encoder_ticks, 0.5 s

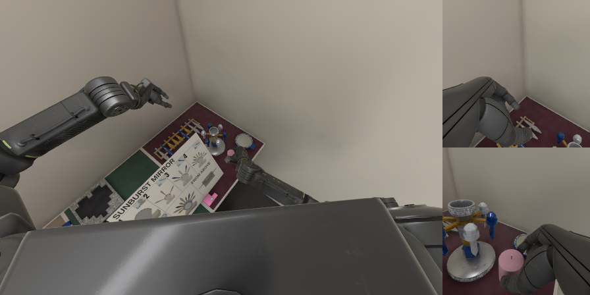R joints 3 28 -50 105 -25 -55 113, 442 -86 121, 35 45 -82, 83 -56 5, 19, tips 13 17 104, 12 59 105, 6 37 54, -8 33 50, -17 33 45. L joints 59 60 -64 123 43 -60 96, 532 152 402, 18 -55 -82, -95 -30 0, 20, tips 13 -17 105, 13 -62 105, 5 -36 63, -8 -34 55, -18 -33 50. Torso joints 909. Base. Head -5 61. Camera 118 -5 781, 48 -4 -87, -9 -100 0
2083,2370,1480,3239,1759,1418,3334,19,13,17,104,12,59,105,6,37,54,-8,33,50,-17,33,45,2725,2726,1320,3445,2539,1366,3137,20,13,-17,105,13,-62,105,5,-36,63,-8,-34,55,-18,-33,50,909,0,0,2048,1992,2741

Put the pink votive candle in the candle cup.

2285,2316,1497,3259,1980,1284,3171,4,14,33,100,15,43,101,6,38,53,-8,34,48,-17,34,44,2724,2726,1320,3446,2539,1366,3137,20,13,-18,105,13,-62,105,5,-36,63,-8,-34,55,-18,-33,50,909,0,0,2048,1992,2741
